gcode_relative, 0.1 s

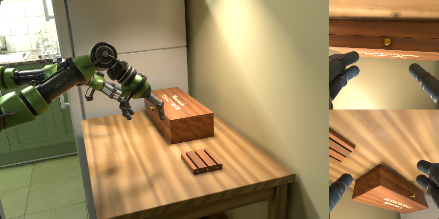R 467 -121 172, 26 34 -90, -79 62 0, 93, tips 0 -55 145, 12 54 146, -12 55 146. L 452 203 157, 83 -13 -54, 15 99 0, 72, tips 0 45 145, 12 -44 146, -12 -44 147. Base. Camera 263 -1073 522, 26 91 -33, 95 -29 -7

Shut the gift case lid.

T1 G91 G1 X0.0 Y0.0 Z0.0 A0.0 B0.0 C0.0 S93.0
T2 G91 G1 X0.0 Y0.0 Z0.0 A0.0 B0.0 C0.0 S72.3
